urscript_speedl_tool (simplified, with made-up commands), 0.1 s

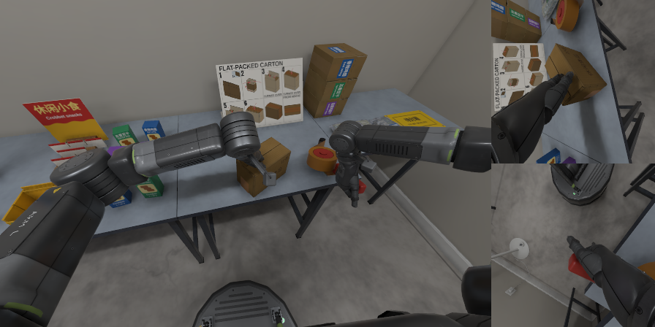R 404 502 335, 88 47 -7, -48 85 -23, 0, tips 65 96 79, 22 55 89, 5 46 81, -12 46 78, -29 56 82. L -26 429 351, -47 88 9, -65 -28 -71, 29, tips 55 -104 74, 27 -143 97, 4 -153 102, -18 -144 97, -40 -123 85. Base. Head -6 46. Camera 1374, 0 75 66, 100 0 0

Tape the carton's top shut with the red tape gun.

right: speedl(in_tool([-0.056, -0.043, -0.229, -0.75, 0.05, 0.69]), a=5)
right: rq_move(255)
right: set_thumb([0.000, 0.000, 0.000])
right: set_index([-0.001, -0.013, -0.009])
right: set_middle([0.000, 0.000, 0.000])
right: set_ring([0.000, -0.010, -0.007])
right: set_little([0.000, 0.000, 0.000])
left: speedl(in_tool([0.000, 0.000, 0.000, 0.00, 0.00, 0.00]), a=5)
left: rq_move(217)
left: set_thumb([0.000, 0.000, 0.000])
left: set_index([0.000, 0.000, 0.000])
left: set_middle([0.000, 0.000, 0.000])
left: set_ring([0.000, 0.000, 0.000])
left: set_little([0.000, 0.000, 0.000])
set_base([0.000, 0.000, 0.00])
set_head([0.00, 0.00])
